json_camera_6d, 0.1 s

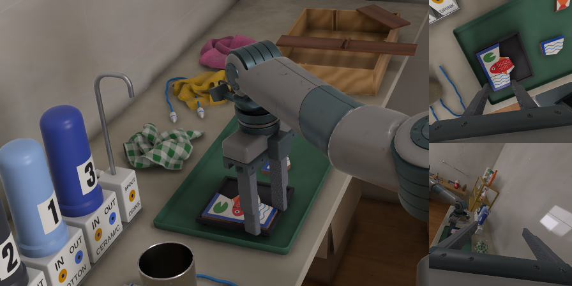R 135 -496 1265, -76 55 -36, -65 -65 39, 128. L 83 114 1152, 10 85 52, 63 -46 63, 63. Base. Camera 739, -9 -85 -52
{"right": {"position": [0.135, -0.496, 1.265], "rotation": [0.020, -0.532, -0.847, -0.655, -0.647, 0.390], "gripper": 0.128}, "left": {"position": [0.083, 0.114, 1.152], "rotation": [-0.774, -0.264, 0.576, 0.626, -0.458, 0.631], "gripper": 0.063}, "base": [0.000, 0.000, 0.000]}

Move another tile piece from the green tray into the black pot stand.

{"right": {"position": [0.136, -0.496, 1.265], "rotation": [0.022, -0.532, -0.847, -0.654, -0.648, 0.390], "gripper": 0.128}, "left": {"position": [0.083, 0.108, 1.148], "rotation": [-0.774, -0.264, 0.576, 0.626, -0.458, 0.631], "gripper": 0.063}, "base": [0.000, 0.000, 0.000]}
